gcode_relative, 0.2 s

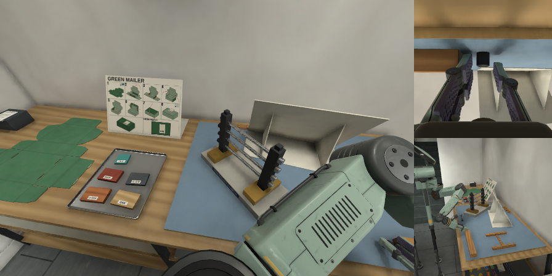R 391 -520 42, 84 -10 -53, 12 99 0, 32. Base. Camera 240 3 561, 75 3 -66, 3 -100 0

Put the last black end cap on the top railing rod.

G91 G1 X-0.2 Y-0.3 Z0.3 A0.0 B0.0 C0.0 S0.0
